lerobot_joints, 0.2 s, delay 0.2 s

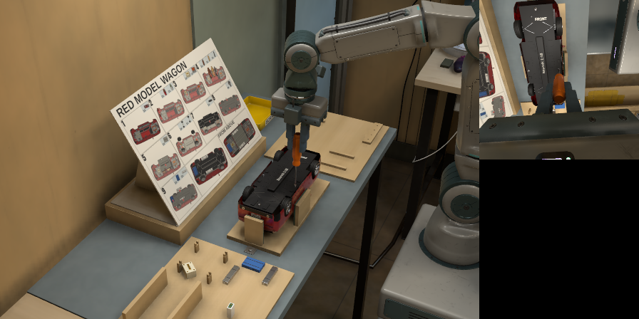R joints -10 -1 11 107 0 73 110, 413 138 216, 1 0 -100, -100 -3 -1, 17. Torso joints 368. Camera -48 1219 983, 40 -72 -57, -88 -48 -2
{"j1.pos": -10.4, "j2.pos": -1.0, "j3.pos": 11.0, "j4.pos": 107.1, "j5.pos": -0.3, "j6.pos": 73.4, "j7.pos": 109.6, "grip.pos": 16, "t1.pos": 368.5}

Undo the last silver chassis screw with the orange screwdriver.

{"j1.pos": -11.1, "j2.pos": -1.4, "j3.pos": 10.4, "j4.pos": 107.7, "j5.pos": -0.2, "j6.pos": 73.0, "j7.pos": 52.7, "grip.pos": 0, "t1.pos": 368.2}
